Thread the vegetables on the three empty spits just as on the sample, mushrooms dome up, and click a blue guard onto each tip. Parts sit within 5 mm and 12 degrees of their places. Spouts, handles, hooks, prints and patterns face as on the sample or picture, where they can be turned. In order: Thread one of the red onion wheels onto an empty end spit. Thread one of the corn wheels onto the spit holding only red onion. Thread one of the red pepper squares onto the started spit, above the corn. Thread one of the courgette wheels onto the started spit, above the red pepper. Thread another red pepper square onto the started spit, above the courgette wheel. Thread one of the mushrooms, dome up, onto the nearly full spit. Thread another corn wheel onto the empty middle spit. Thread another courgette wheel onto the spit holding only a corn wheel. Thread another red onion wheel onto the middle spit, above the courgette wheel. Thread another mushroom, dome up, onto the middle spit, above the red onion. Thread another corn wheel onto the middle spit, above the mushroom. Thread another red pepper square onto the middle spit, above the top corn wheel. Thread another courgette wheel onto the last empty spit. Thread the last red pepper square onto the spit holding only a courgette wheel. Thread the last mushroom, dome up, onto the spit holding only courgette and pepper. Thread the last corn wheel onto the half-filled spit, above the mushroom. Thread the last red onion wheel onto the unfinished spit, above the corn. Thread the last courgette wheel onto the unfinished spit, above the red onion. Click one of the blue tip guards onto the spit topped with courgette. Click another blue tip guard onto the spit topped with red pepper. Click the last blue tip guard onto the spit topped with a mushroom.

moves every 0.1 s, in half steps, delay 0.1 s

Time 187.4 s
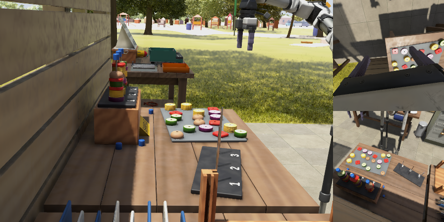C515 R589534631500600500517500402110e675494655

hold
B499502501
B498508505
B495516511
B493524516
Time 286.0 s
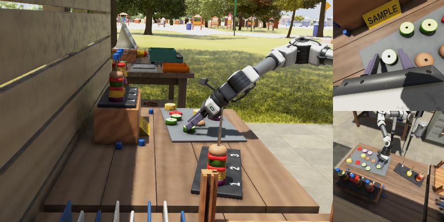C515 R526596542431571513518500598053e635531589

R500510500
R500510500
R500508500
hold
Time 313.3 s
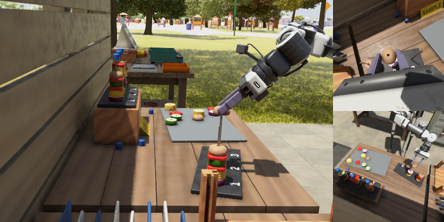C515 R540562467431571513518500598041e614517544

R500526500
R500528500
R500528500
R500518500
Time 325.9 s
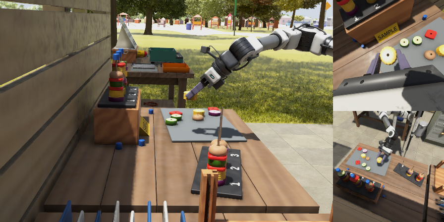C515 R526566533432571518526500597042e633516583

R526476375500494500500e465476443
R524474376500494500500
R524474376498494499500
R525474374500494500500
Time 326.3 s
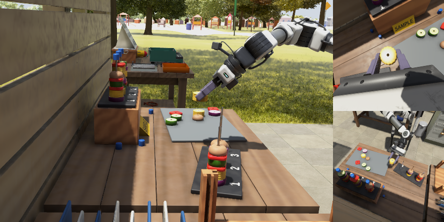C515 R532561506431571515522500598042e626512570

R525476374500496500500e458512429
R526478377500496500500e458520425
R522482384
R522486393500498500500
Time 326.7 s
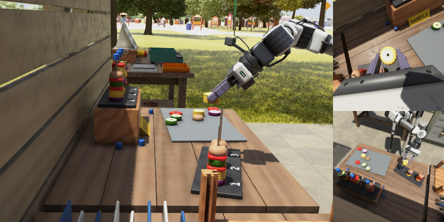C515 R537556480431571514519499598042e617513554

R517498417
R511510443499498502500
R505516471
R503516490
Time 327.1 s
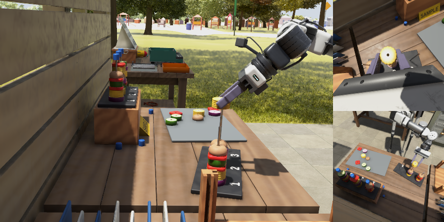C515 R540558467430571513518500598042e614514544

R501512498
R500508500
R500504500
hold
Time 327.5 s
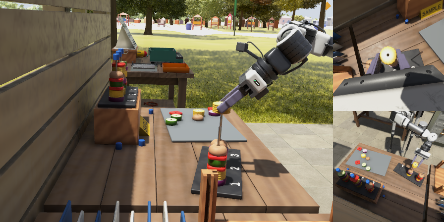C515 R540560466430571513518500598042e614515544

hold
R499502502
R501506503
R501512503
R500516500
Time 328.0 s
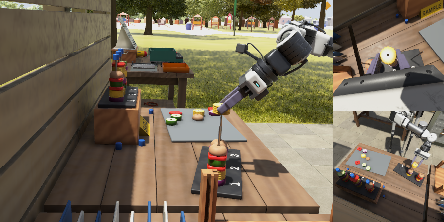C515 R540561467430571513518500598042e614515544

R500520500
R500528500
R500552500
R500576500
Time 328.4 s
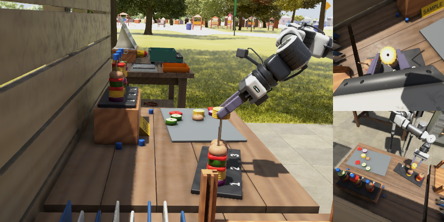C515 R540565467429569513518500598042e613518544

R500594500
R500594500501500494500
R500576500
R499558502
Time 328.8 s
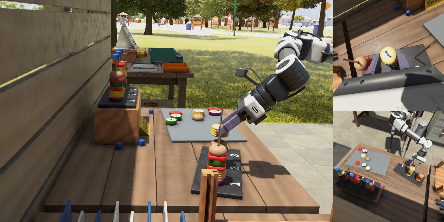C515 R540578467429569513518500598042e612524544

hold
R500528500
hold
hold
R499514502501500494514
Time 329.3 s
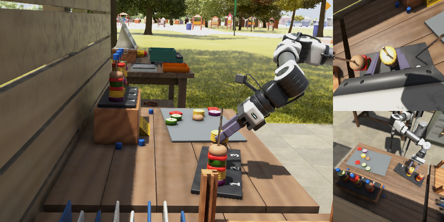C515 R540579467429569513518500598042e612525544

R499504502
R500502500
R497496501
R500496500
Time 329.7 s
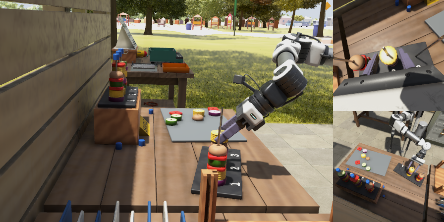C515 R540580467430571513518499598056e612525544

hold
hold
R512498499
R523492498
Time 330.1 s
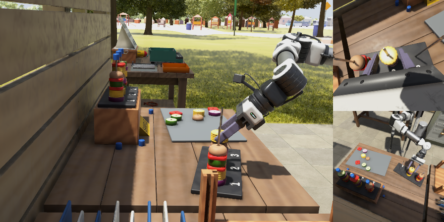C515 R541579467431571513518499598056e612524544

R535488497
R541488497500500500497
R542490509
R536492526
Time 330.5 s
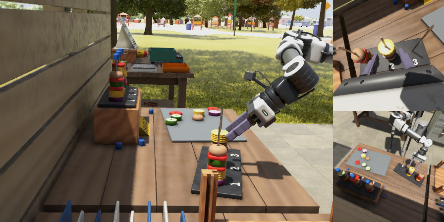C515 R549577467430571513518499598056e613522546

R530494548
R525498563500498500500
R520500578
R514502591498498499500e541486586
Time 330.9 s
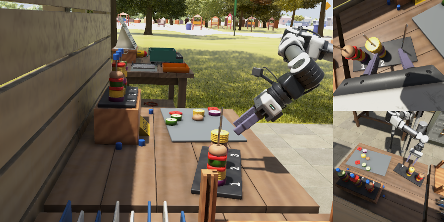C515 R555576480430570512517499599053e618520560

R509506606498496499500
R507508621501496498500
R504510626501496498500
R501510627500494500500
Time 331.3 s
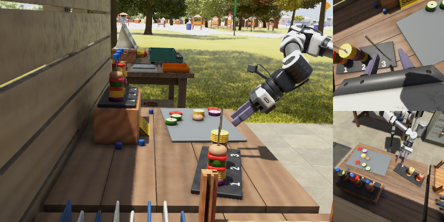C515 R556577504430571510514500599053e631519581

R501510627500494500500e590502594
R501510629500494500500e594500582
R501510629500494500500e596502573
R501510627500494500500e596506564
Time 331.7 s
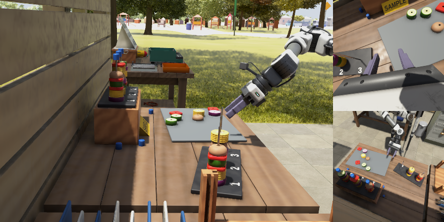C515 R556579532430571506509500600053e651519599

R501510627500494500500e591504550
R501510629500494500500
R501508629500494500500
R501510629500494500500e573496524
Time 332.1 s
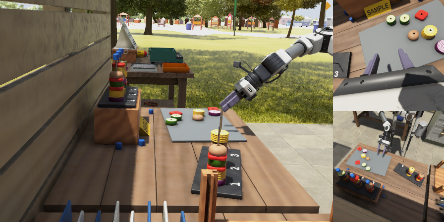C515 R556581559430571503504500600053e670520609

R501510629500494500500e565494518
R501508629500494500500e556498513
R503510628500494500500e546502511
R502510625
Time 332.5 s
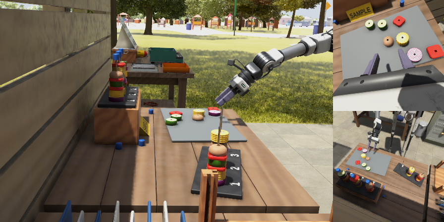C515 R556584587430571500500500600053e682520612

R501514618502496501500
R500520606502496501500
R500524589
R501528572500498500500
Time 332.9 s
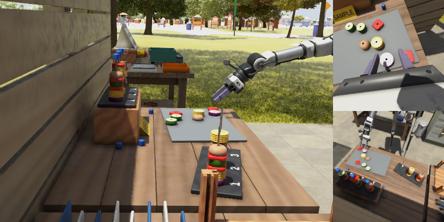C515 R556587610429571498498500600053e687526614

R502532552
R501534536
R499528520
R499518506
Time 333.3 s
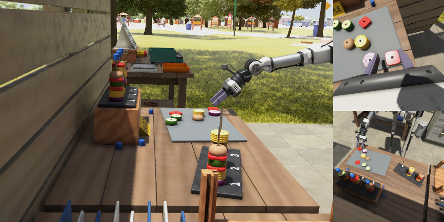C515 R556594618429571498497500600053e687534615

R500508500
hold
hold
hold
R499502502500498500500
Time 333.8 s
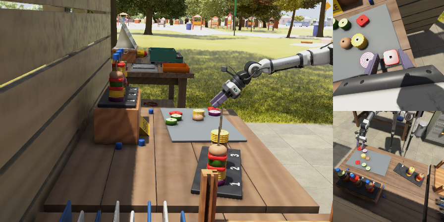C515 R556595618429571498497500600053e687534615

R501506503
R500510504500498500500
R500510504
R499510502500498500500
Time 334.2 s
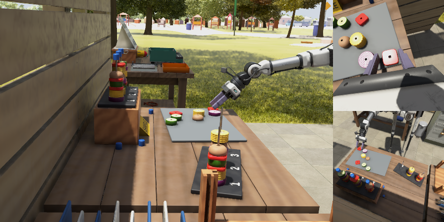C515 R556597619429571497495500600053e687536615

R500512500
R500510500
R500506500
hold
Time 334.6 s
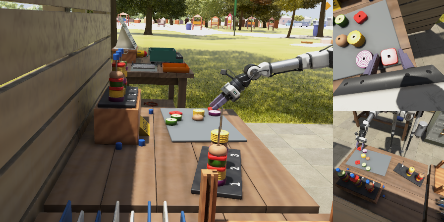C515 R556599619429571496495500600053e687537615

R501500498500500500485
hold
R502500501
hold
